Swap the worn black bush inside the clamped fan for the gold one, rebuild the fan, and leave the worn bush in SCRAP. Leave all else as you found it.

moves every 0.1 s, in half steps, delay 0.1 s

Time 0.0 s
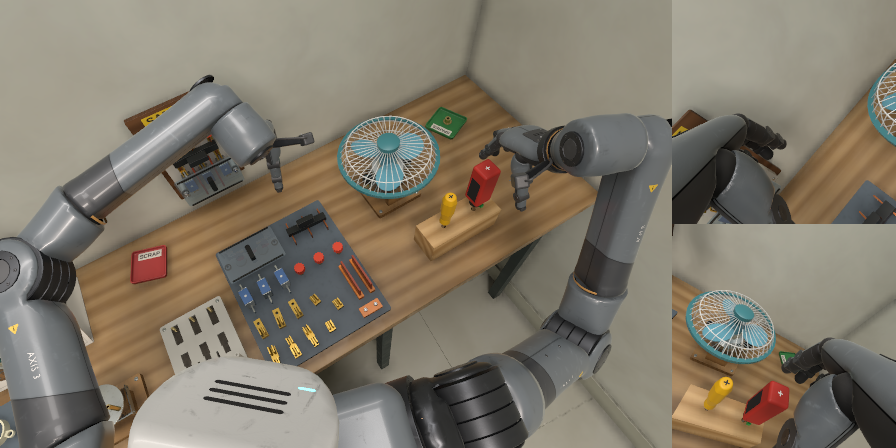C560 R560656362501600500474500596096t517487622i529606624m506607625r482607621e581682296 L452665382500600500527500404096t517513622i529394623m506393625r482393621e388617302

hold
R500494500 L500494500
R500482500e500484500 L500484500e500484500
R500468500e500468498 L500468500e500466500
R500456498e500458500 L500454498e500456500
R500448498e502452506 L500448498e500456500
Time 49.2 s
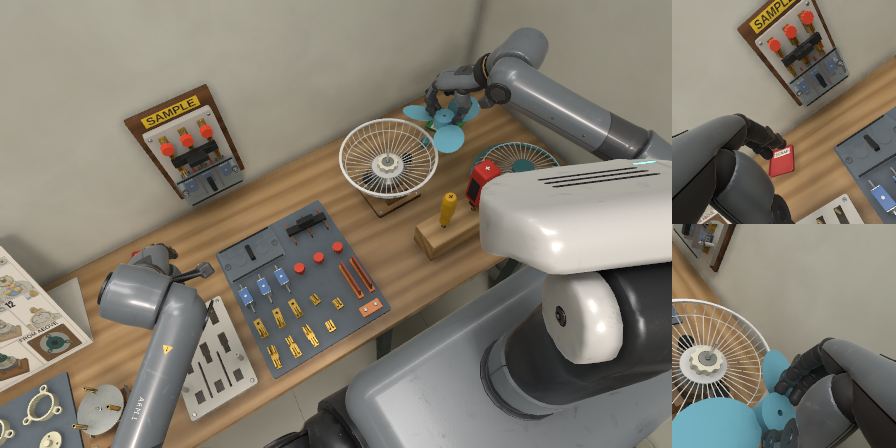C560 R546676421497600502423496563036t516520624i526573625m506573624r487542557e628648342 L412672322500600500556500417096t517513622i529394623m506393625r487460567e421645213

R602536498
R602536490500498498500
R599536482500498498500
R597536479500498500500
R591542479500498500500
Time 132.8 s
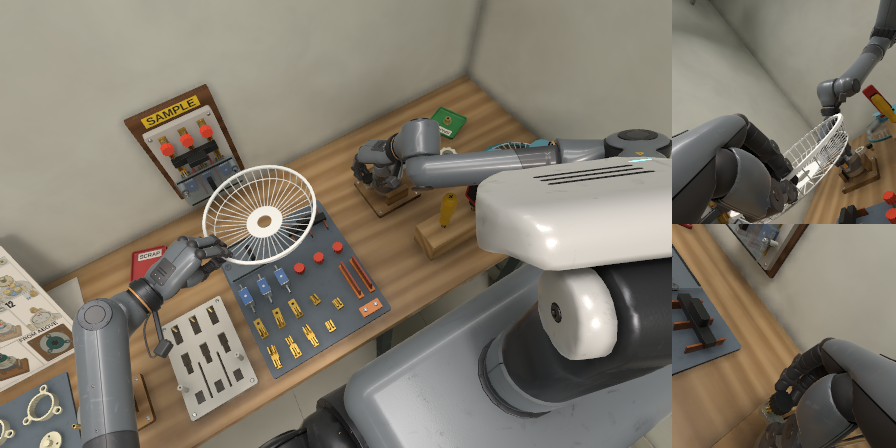C560 R502707400500600501420499560030t516528623i526573626m506575626r487541566e608647360 L430676336543573553454568443000t517458623i524446624m506449624r486457557e427658217

R462504495i499494499m500488497 L498500494
R471500518i500501500m500491498
R487498535m500498500
R507500542i500503500m500501500 L502498504
R523500538i500502500e511480507
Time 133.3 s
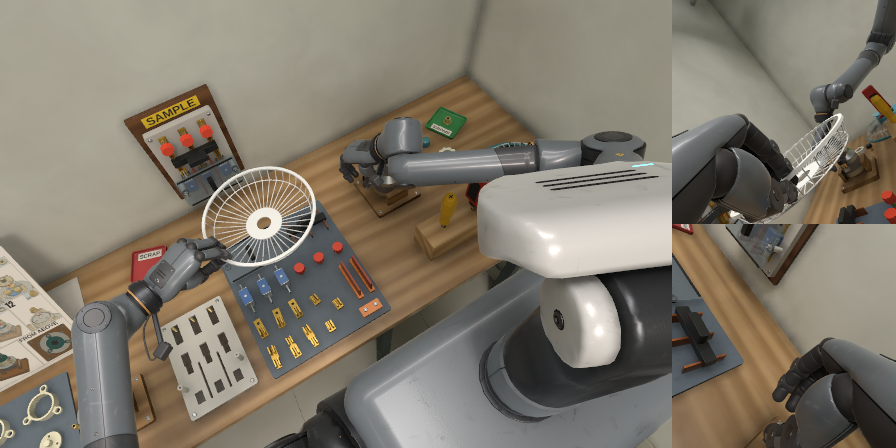C560 R494707402500600500419500559023t519525624i525565625m506565624r487541566e600650363 L429676335543573553454568443000t517458623i524446624m506449624r486457557e428658216

R538500531m500502500
R548500524
R547502506t491508499 L505500508
R533504479t496505499
R511500463t499501500 L500500498
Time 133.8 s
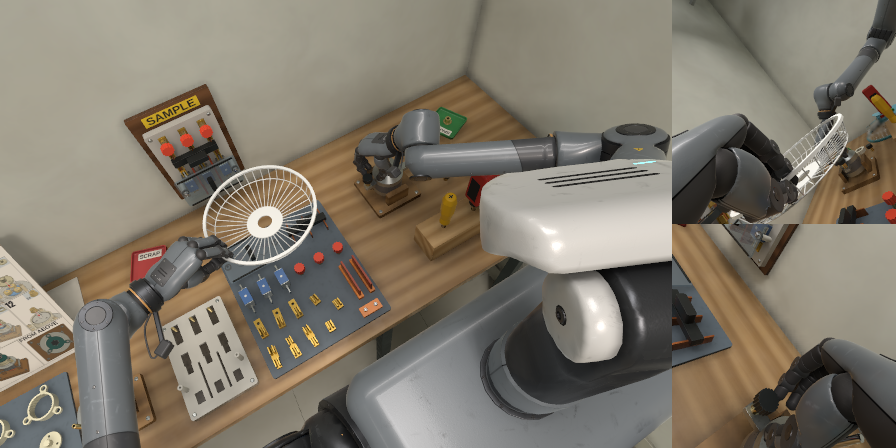C560 R504707406499600500419500559023t517528623i525568625m506567624r487541566e607646362 L430676336543573553454568443000t517458623i524446624m506449624r486457557e428659217

R496500452
R482500449t501499501i499492499
R473502462t501499500i499486498m500499500
R460504473i499485498m500493499
R462504495i500494499m500488498
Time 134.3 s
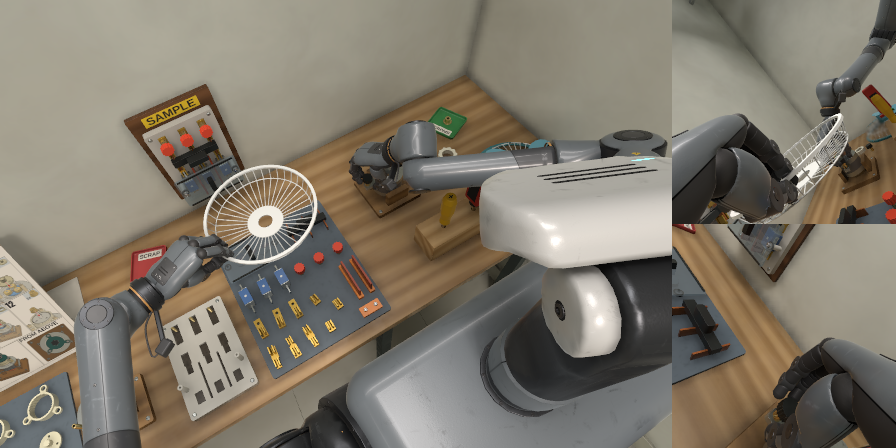C560 R500707398500600500420500560027t516527624i525566624m506575626r487541566e607648361 L430676336543573553454568443000t517458623i524446624m506449624r486457557e427659217

R471500520i500501500m500491498 L498498496
R487498537i500504500m500498499
R507500542m500501500
R523500538t499501500m500503501
R538500531t495503500i500501501
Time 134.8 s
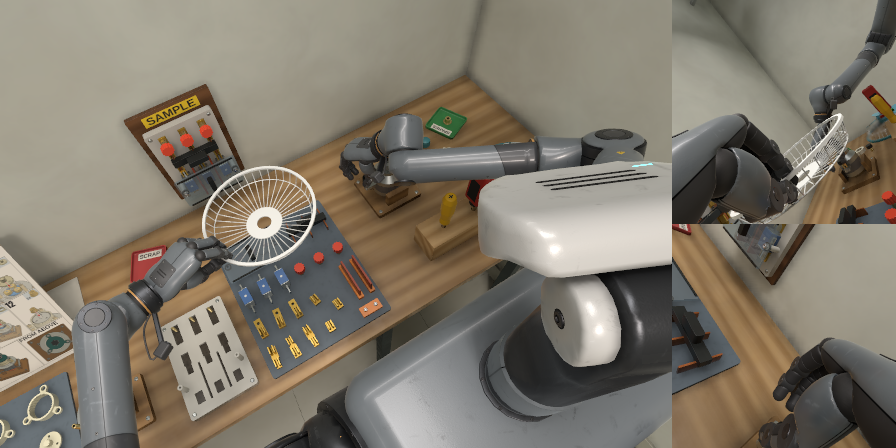C560 R496707404500600499419500559027t525523624i525567624m506566624r487541566e601649363 L429676335543573553454568443000t517458623i524446624m506449624r486457557e428659216

R548500522t492505499
R544502505t491510499 L503500508
R529504482t496505499 L502500506
R494500476t499501500
R470500480t500498500i500497499
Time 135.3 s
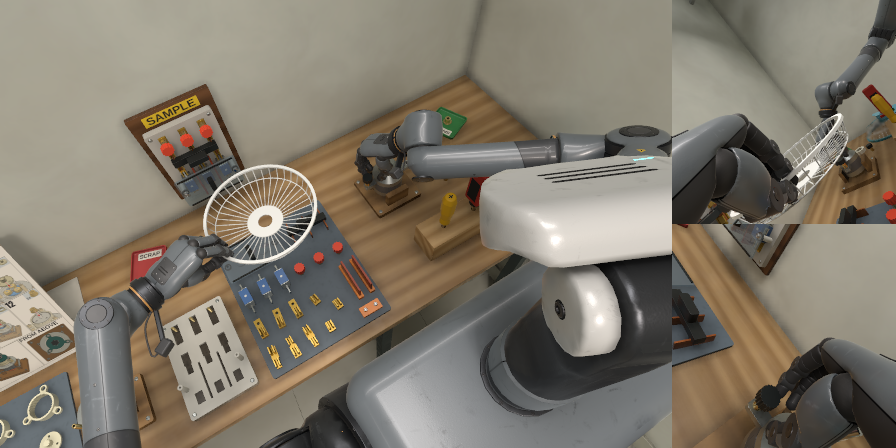C560 R504707405500600500419500559023t516529623i526570626m506567625r487542566e608646361 L430676336543573553454568443000t517458623i524446624m506449624r486457557e427659217

R473498486t501498500i500496499
Ri500497499
Ri500499500
Rt501500500 L500500500
hold
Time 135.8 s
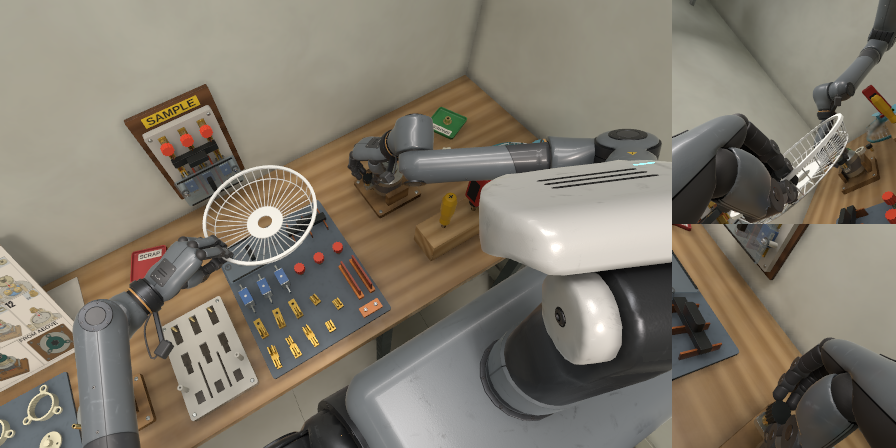C560 R500707403500600500419500559024t516526623i525566625m506567625r487541566e605648362 L430676336543573553454568443000t517458623i524446624m506449624r486457557e428659217

hold
Ri500501500
hold
R504502498t500501500
R509502491
R506500479e512494497
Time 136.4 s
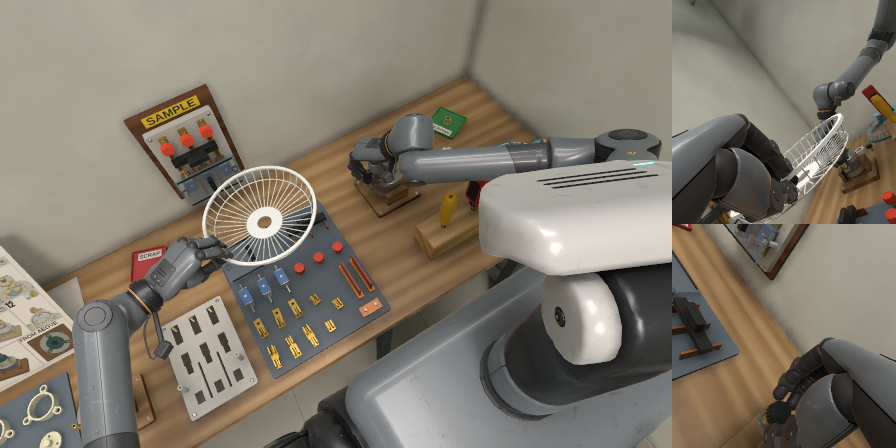C560 R500707403500600500419500559024t517526623i525567625m506567625r487541566e605648362 L429676336543573553454568443000t517458623i524446624m506449624r486457557e428659217

R497500466i500499500
R483502467m500497499
R471502484m500492498
R471500512m500492498
R478498532m500497499
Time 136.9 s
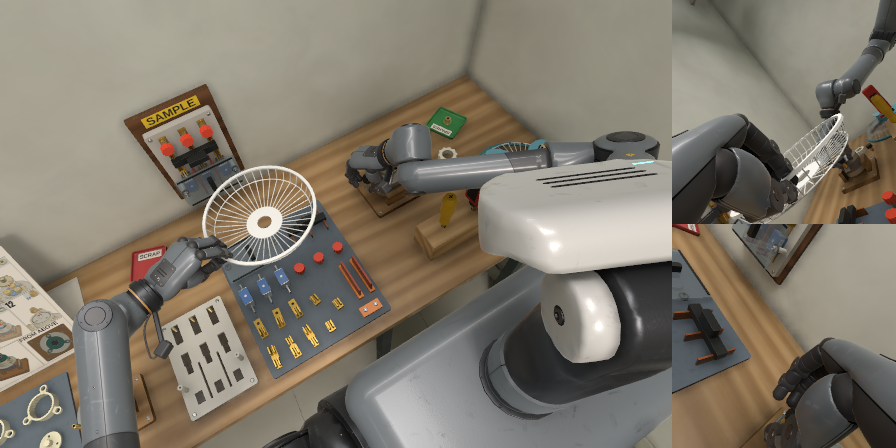C560 R496707398500600500419500559023t517527624i525567625m506567625r487541566e602650362 L429676335543573553454568443000t517458623i524446624m506449624r486457557e428659217

R497502538m500501500
R515500539
R533500536
R544502531t492504499
R548502518t489507499
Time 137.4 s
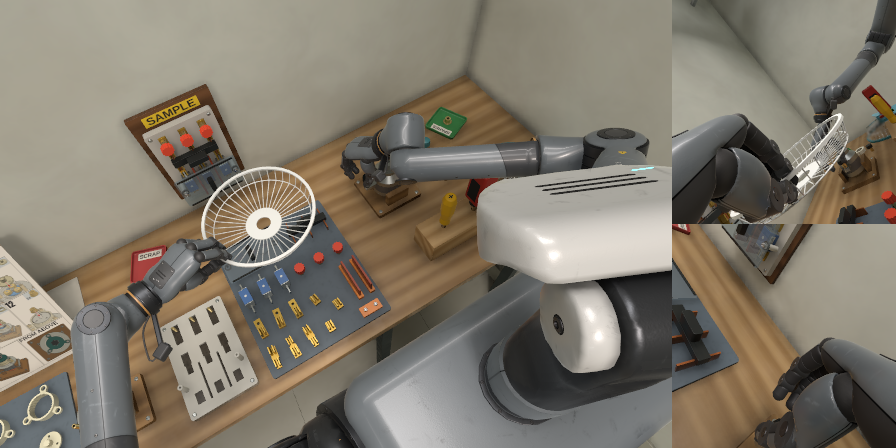C560 R496707404500600499419500559029t525522624i525567625m506567624r487541566e602648363 L429676335543573554454569443000t517458623i524446624m506449624r486457557e428659216

R540502493t492509498 L503500508
R522502470t499502500
R505500458
R490500451t501497501i499494499
R477502456i499487498
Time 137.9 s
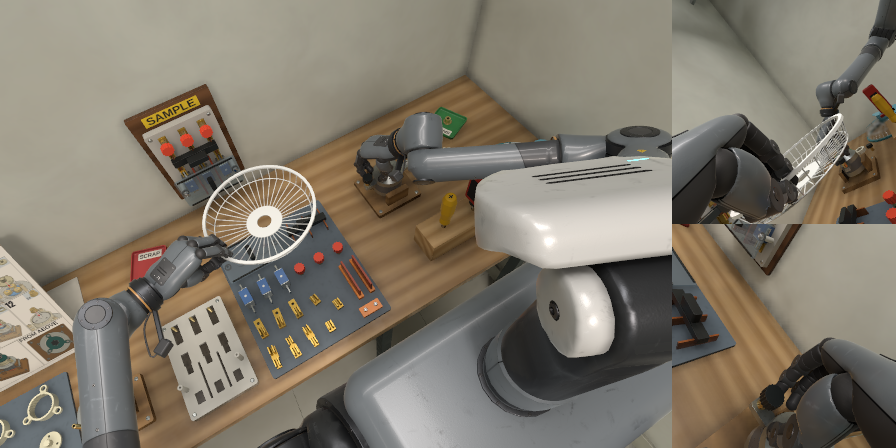C560 R504707403500600501420500560027t515528623i526577626m506567624r487541566e609646361 L429677336543573553454568443000t517458623i524446624m506449624r486457557e427659217

R465504467t501499500i499484497
R460504481i499488497m500490498
R465500509i500499500m500489498 L498498494
R478498530i500503501m500496499
R499500540i500504501m500501500 L502500502
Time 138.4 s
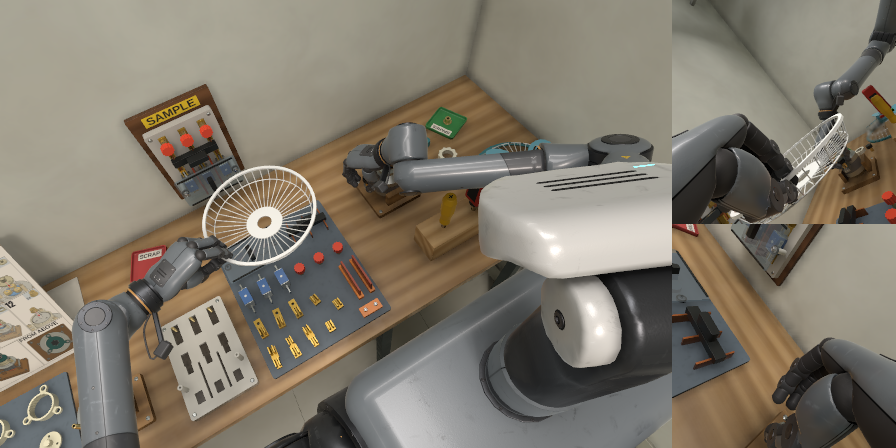C560 R495707399500600500419500559021t516527624i525562623m506566624r487541566e602651362 L429676335543573553454568443000t517458623i524446624m506449624r486457557e428659217

R515500541e503482508
R531500536
R544502529t493505499i500501500 L500500502
R537502515
R511502489t492509498 L505500508
